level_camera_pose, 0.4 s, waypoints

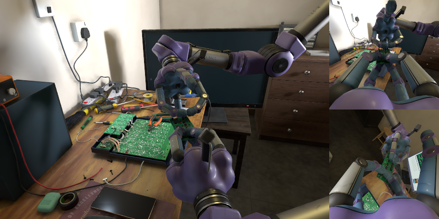R 53 292 500, 18 46 -87, -98 6 -17, 0, tips 0 -9 162, 126 0 172, 1 7 161, -134 0 167. L 46 305 427, -12 -4 99, 69 -72 6, 2, tips 0 10 177, 11 1 178, -1 -11 178, -11 0 177. Camera 506, -1 48 88, 100 3 0
R513573375518546413402506483000t500500500i500500500m500500500r500500500 L511576357488496599569428506002t500500500i500500500m500500500r500500500

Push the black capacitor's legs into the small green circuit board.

R513576375517545413402507484000t500502499i505500497m499498498r503500502 L511576357488496599569428506000t493472478i470482477m510541463r531515477
